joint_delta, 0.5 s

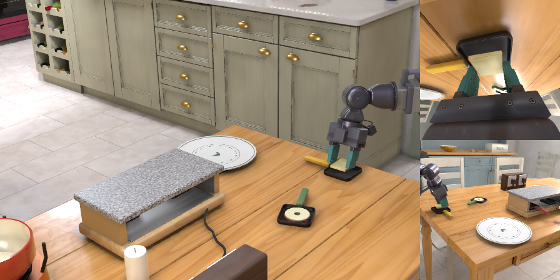R joints 48 20 9 14 -78 -50, 396 -318 803, 32 1 -95, -1 100 0, 48. Torso joints 506. Base. Camera 1756 493 1568, -66 -64 -41, -68 73 -4

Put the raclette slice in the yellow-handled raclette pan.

R500500500500500500508 T480
